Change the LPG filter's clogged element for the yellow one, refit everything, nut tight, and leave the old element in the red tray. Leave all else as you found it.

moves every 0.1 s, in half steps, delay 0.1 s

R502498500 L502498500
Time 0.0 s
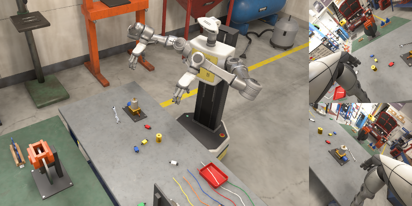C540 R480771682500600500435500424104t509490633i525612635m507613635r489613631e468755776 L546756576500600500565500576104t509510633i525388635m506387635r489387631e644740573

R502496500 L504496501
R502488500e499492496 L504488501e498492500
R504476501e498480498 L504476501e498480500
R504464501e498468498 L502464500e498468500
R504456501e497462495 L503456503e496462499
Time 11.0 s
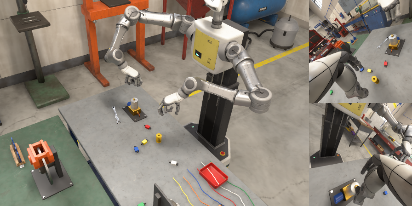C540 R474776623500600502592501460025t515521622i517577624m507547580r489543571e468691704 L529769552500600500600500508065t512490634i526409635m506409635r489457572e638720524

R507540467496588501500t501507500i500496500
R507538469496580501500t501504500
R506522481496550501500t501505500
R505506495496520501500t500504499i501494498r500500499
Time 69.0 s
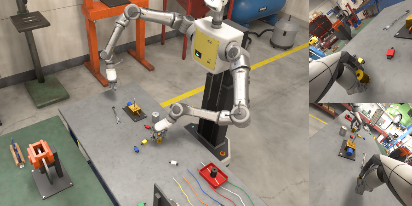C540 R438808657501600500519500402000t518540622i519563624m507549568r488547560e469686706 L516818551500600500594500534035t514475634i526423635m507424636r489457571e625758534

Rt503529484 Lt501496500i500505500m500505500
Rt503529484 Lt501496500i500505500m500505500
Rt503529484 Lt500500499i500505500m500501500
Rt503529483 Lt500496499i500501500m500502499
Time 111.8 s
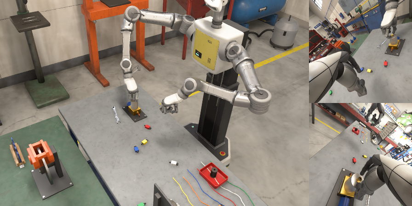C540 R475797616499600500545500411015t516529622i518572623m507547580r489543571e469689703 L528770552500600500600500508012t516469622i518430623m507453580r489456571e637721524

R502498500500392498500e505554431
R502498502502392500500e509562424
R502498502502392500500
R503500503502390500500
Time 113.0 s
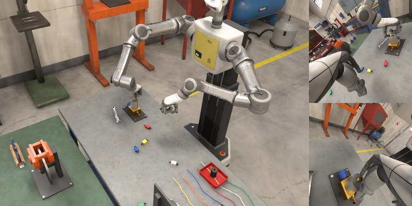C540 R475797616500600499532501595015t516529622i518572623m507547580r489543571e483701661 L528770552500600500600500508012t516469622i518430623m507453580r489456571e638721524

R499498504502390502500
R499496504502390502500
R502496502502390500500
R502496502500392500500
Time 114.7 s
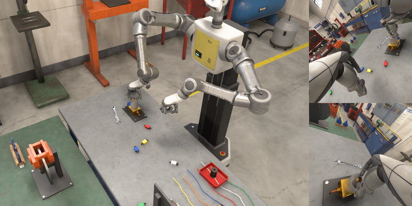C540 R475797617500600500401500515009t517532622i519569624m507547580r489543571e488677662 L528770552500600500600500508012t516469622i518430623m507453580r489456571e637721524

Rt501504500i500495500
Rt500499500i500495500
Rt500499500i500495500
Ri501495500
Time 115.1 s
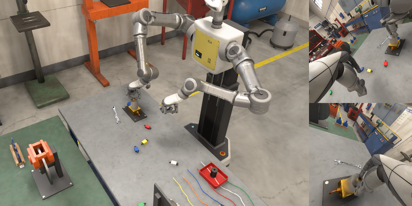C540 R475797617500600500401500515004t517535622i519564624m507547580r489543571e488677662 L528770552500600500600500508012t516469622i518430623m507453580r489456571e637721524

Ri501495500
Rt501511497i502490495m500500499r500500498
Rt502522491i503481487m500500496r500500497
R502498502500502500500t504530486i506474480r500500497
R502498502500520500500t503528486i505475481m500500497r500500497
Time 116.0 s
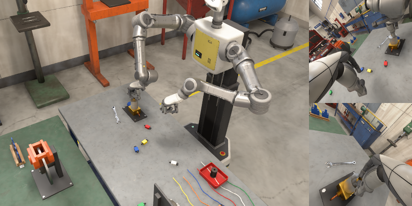C540 R475797617500600500414500551000t517537622i519559623m507547574r489543566e488681660 L528770552500600500600500508012t516469622i518430623m507453580r489456571e638721524

R500498500500610500500t503529486m500500497r500501497
R500498500500608500500t503529486m500500497r500501497e494560490
R498498500498610500500t503529486m500500497
R498498500498610502500t503529486m500501497r500501498
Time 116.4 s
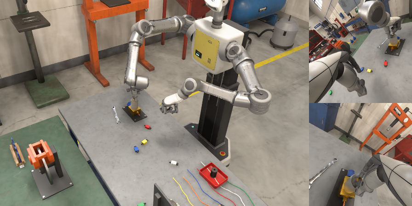C540 R476797617500600500476500597000t517537622i519559623m507547570r489545562e486693658 L528770552500600500600500508012t516469622i518430623m507453580r489456571e637721524

R496498499498610502500t503529486
R496498501498610500500t503529486r499502499
R494498501498610500500t503529486
R493498503500610500500t503529486
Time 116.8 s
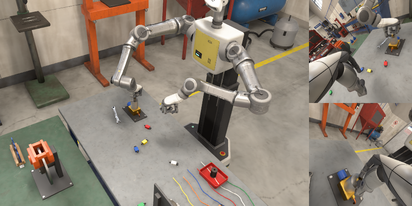C540 R476797616500600500552500585001t518537622i519560624m507548568r489546560e482704662 L528770552500600500600500508012t516469622i518430623m507453580r489456571e637721524

R493498503498610500500t503528486e466520562 Le498502500
R493500505498610500500t503528486
R493500505498610502500t503528486
R492500506500612502500t503528486
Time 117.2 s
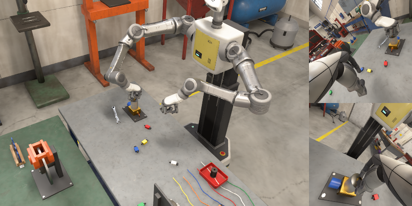C540 R476797615500600500597500524000t518538622i519560624m507548568r488547560e475708675 L528770552500600500600500508012t516469622i518430623m507453580r489456571e638721524

R492498506500612500500t503528486
R494498509498610500500t503528486
R494500509498610500500t503528486e482472596
R494500509498612500500t503528486
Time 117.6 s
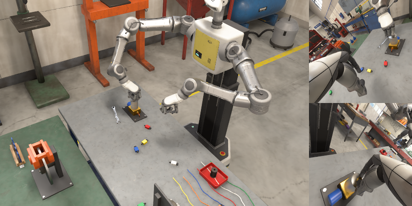C540 R475797615500600501585501448000t518538622i519561624m507548568r488547560e468705695 L528770552500600500600500508012t516469622i518430623m507453580r489456571e638721524

R496498509498610500500t503527486
R498498510498610502500t503527486
R498498508498610500500t503527486
R501498506498610500500t502527486
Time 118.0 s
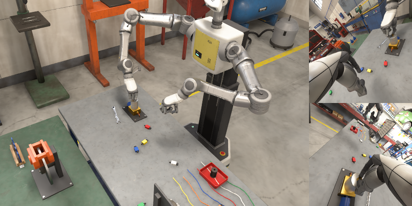C540 R474797616500600501523501403000t518538622i519561624m507548568r488547560e467695707 L528770552500600500600500508012t516469622i518430623m507453580r489456571e638721524

R501498504500610500500t503527487e523432433
R501496504500610500500t503528487e518464438
R501498506502610502500t502528486e505508458
R501498506502610502500t502528486e494552474
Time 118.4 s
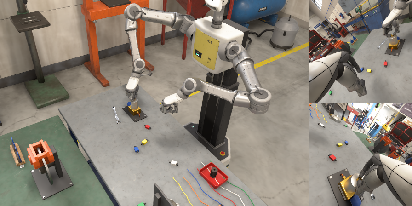C540 R474797616501600499447500415001t518537622i519560624m507548568r488547560e471683698 L528770553500600500600500508012t516469622i518430623m507453580r489456571e637721524

R502498509502610500500t503529486e493568468
R503498507502610500500t503529486
R503500505502610500500t503529486
R503498503502610500500t503529486e523524415
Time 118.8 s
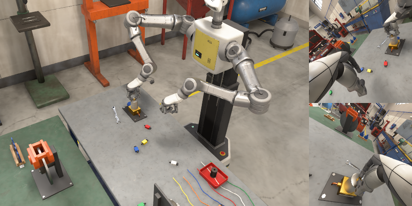C540 R474798617501600499402501478001t517537622i519559623m507548568r488547560e470693691 L528770552500600500600500508012t516469622i518430623m507453580r489456571e637721524

R503498503502606500500t503529485
R503498503502588500500t503529485e522520437
R502498502502566500500t503529486
R502498502502536500500t503529486
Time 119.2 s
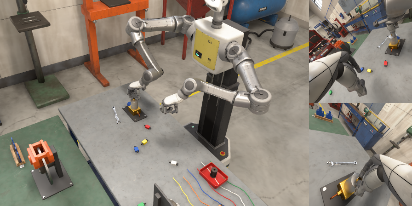C540 R475798617501600499410501544001t517537622i519559623m507548568r488547560e474698677 L528770552500600500600500508012t516469622i518430623m507453580r489456571e637721524

R502498502502514500500t503529486
Rt503529486
Rt503529485
Rt502523490i504479487
Rt500508497i501492496
Rt500499500i499500500
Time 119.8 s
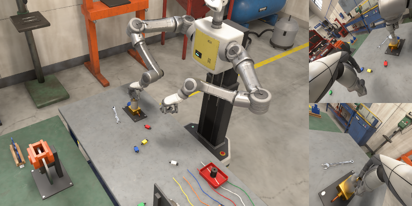C540 R475798617500600500415500553001t517537622i520560623m507548568r488547560e476699674 L528770552500600500600500508012t516469622i518430623m507453580r489456571e637721524

Ri500501500
hold
R502498502t500500499i500501500
Rt500498500i500502500
Rt499493500i499509499m500499504r500499503
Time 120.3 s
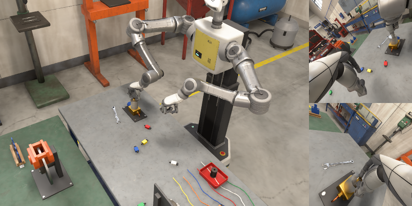C540 R475798617500600500415500553005t517534622i519562624m507548568r488547560e476699674 L528770552500600500600500508012t516469622i518430623m507453580r489456571e638721524

Rt498490500i498513499m500499506r501497506
Rt499493500i498510499m500500507r501497507
Rt500498500i499504500m500500507r501498507
Rt500502500m500500506r500499505
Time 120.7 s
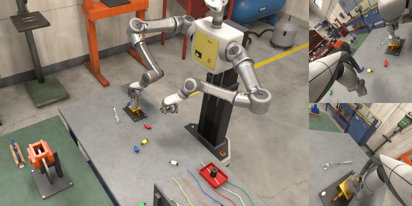C540 R475798617500600500416500554019t516526622i517574623m507548574r489544567e476699674 L528770552500600500600500508012t516469622i518430623m507453580r489456571e638721524

hold
Rm500500503r500500502
hold
hold
R500476502t500499500i500501500 L512508484505530497500
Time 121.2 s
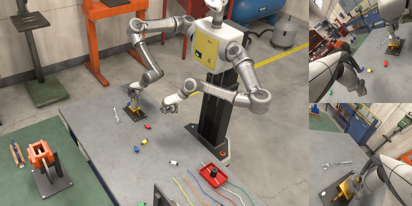C540 R475798617500600500416500554017t516528622i517574623m507547580r489543571e476699674 L528770552500600500600500508012t516469622i518430623m507453580r489456571e637721524

R499452504t500498500i500502500 L520516464507560495500
R499430512500494500500t499497500i499503500 L526518448509576496500
R497422524500486500500t500498500i500501500e496440536 L526518446510580494500
R491434539500476500500t499496500i499503500 L526518448508582494500
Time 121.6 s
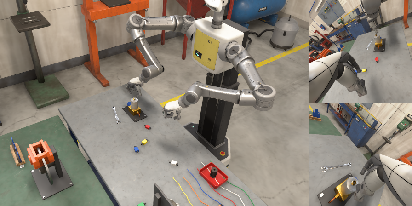C540 R475787618500600500414500551020t516526622i517576623m507547580r490543571e475693677 L533774544504600504594497467012t516469622i518430623m507453580r489456571e641715524

R488454553500468500500t500498500i500501500 L525520450508586492500
R486470560500462500500t499496500i499504500 L525520450507588489500
R486476560500460500500t500499500i500501500 L525520450505588489500
R488478561500462500500t499496500i499504500 L528522449501588486500
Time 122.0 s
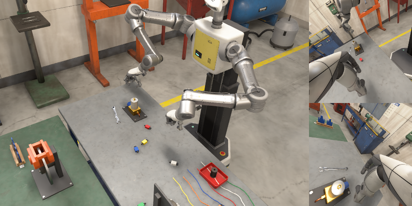C540 R472778628500600500404500529025t515522622i517579623m507547580r490543571e473683691 L538779533512599503558495419012t516469622i518430623m507453580r489456571e631718523

R491478559500462500500t500499500i500501500 L530524449499588485500
R489478557500464500500t499496501i499504501 L531524452495588487500
R490480553500466498500i500503501e501486586 L531524452493588486500e417504514
R494486534500478498500 L529520453492584488500e426480512
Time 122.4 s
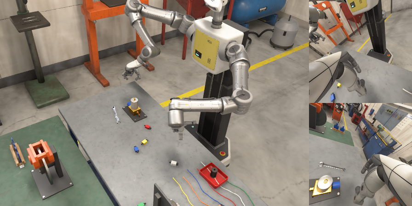C540 R470774640500600500400500502029t515519623i516582624m507547580r490543571e471680711 L544784521519598492499492400012t516469622i518430623m507453580r489456571e615723525

R499494514 L526516457492574490500e441464509
L519510471494548492500e464472506
hold
hold
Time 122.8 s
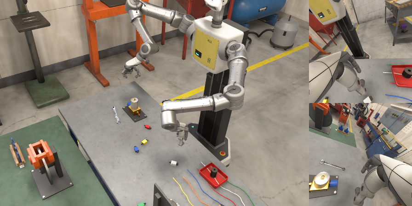C540 R469773643501600500400501495032t514518623i516584624m507547580r490543571e471678718 L549788513518596481457491410012t516469622i518430623m507453580r489456571e605718526

R502496502
hold
hold
B500500498
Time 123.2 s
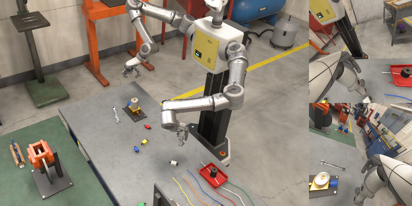C540 R469772643500600500400500496032t514518623i516584624m507547580r490543571e471678718 L549788513519596480456490411012t516469622i518430623m507453580r489456571e605717526

B501499490
B502497478
B503495465
R499500506498500500500 B504493453
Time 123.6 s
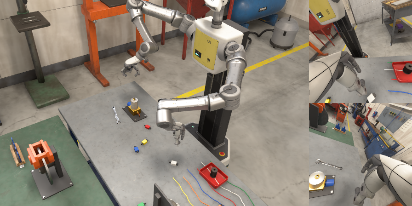C540 R467772648500600501400500500032t514518623i517584624m507547580r490543571e472678723 L541788516518596480453490412012t516469622i518430623m507453580r489456571e600717527

B505491443
B505490434
R501498504 B506490428
B506489423
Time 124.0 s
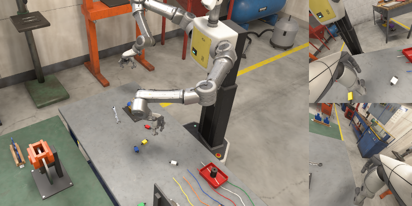C540 R460773677501600500401501517032t514518623i517584624m507547580r490543571e477678747 L510788534514596477438490422012t516469622i518430623m507453580r489456571e572717533

B506489421
B506488420
B506489422
B506489426
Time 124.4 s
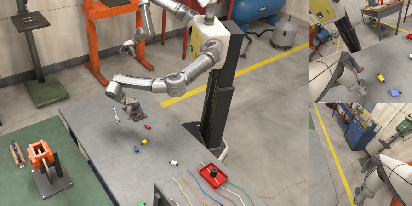C540 R459772715500600500408501539032t514518623i517584624m507547580r490543571e491678779 L475788564509596474422490438012t516469622i518430623m507453580r489456571e535717548

B505491433
B505492440
B504493450
B503494462
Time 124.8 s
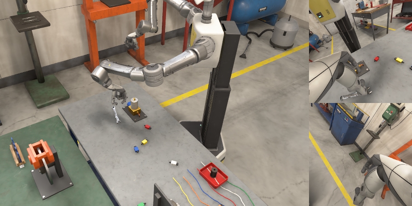C540 R464773746500600499417501556032t514518623i517584624m507547580r490543571e509678803 L451788595504596473412490454012t516469622i518430623m507453580r489456571e507717569

B502496475
B501498487
hold
hold
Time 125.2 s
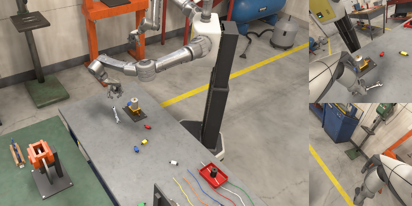C540 R467773756500600499421501561032t514518623i517584624m507547580r490543571e518678813 L445788606502596472409490460012t516469622i518430623m507453580r489456571e496717579

hold
hold
hold
hold
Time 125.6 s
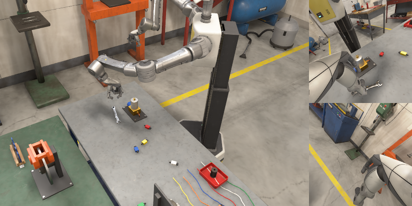C540 R467772755500600500421501561032t514518623i517584624m507547580r490543571e518678812 L445788605502596473409490460012t516469622i518430623m507453580r489456571e496717579

hold
hold
L502516502e488504516
L501538504e487508520
L499560506e484522527
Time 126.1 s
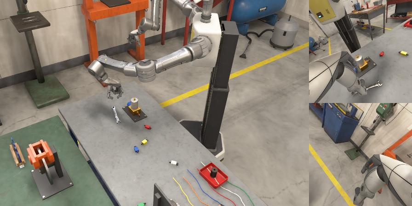C540 R467772755500600500421500561032t514518623i517584624m507547580r490543571e518678812 L445789605502596473409490459012t516469622i518430623m507453580r489456571e496717579

L498574508500502500500
L499582506
L499582506
L499566506
